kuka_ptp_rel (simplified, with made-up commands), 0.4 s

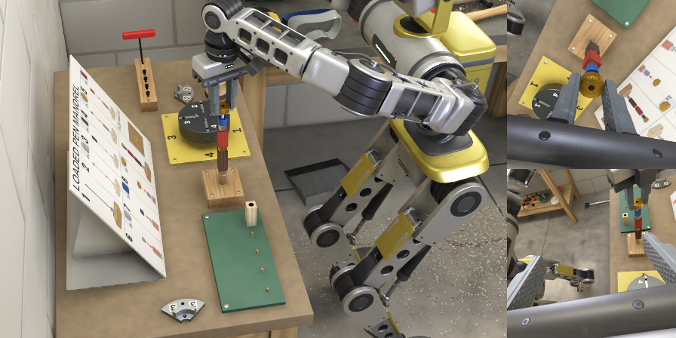R joints 103 44 -58 79 -40 93 -33, 419 -126 391, -14 83 -54, 99 9 -11, 110. L joints 119 16 -99 66 -64 100 156, 500 80 242, 0 0 -100, 96 27 0, 26. Torso joints 347. Base. Camera 819 1247 1146, -24 -71 -66, -96 29 3

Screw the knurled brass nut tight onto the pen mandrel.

L: PTP_REL {A1 -0.55, A2 0.52, A3 -0.22, A4 1.20, A5 -0.33, A6 -0.87, A7 0.45}
L: GRIP(0.0)
